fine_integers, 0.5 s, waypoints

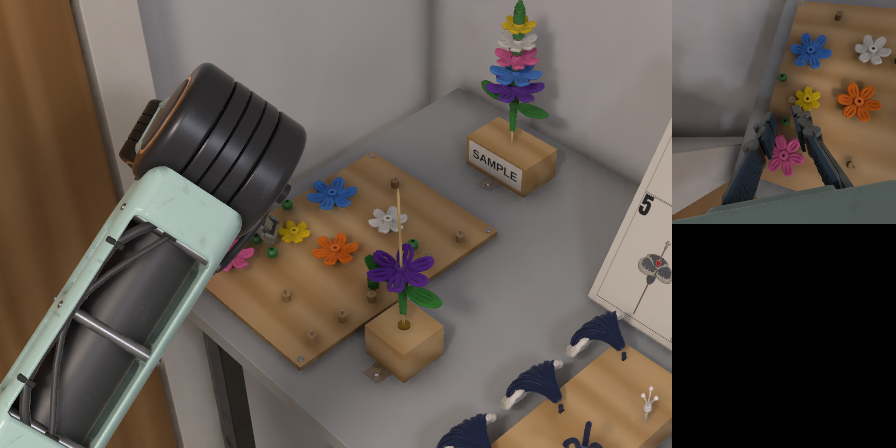R 675 159 30, 53 6 -84, 11 -99 0, 26. Base. Camera -152 -437 919, 65 38 -66, 46 -89 -6
67542,15877,2967,-29851,-1693,-8712,2638,0,0,0

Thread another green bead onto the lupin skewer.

67542,15877,2567,-29833,-1683,-8717,39,4,2,0
